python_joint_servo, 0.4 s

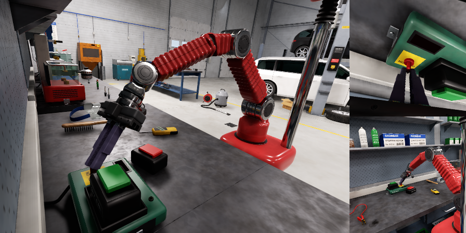R joints 3 39 76 32 31 -46, 852 31 87, 62 24 -75, -36 93 0, 10. Camera 936 452 358, -59 -74 -32, -80 60 7
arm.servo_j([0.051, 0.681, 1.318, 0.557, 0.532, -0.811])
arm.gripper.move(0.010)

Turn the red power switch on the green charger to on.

arm.servo_j([-0.020, 0.655, 1.355, 0.137, 0.445, -0.182])
arm.gripper.move(0.000)
